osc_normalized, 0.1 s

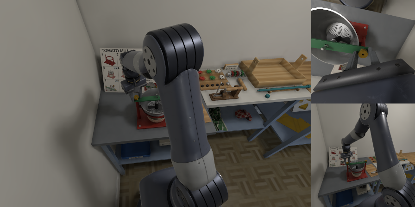R 527 129 211, 0 -1 -100, -35 94 -1, 34. Base. Head -12 51. Camera 16 138 777, 62 -13 -78, -21 -98 0

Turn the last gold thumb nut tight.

[0.003, -0.001, -0.002, -0.007, 0.002, 0.355, 0.38, 0.000, 0.000, 0.000, 0.000, 0.000]
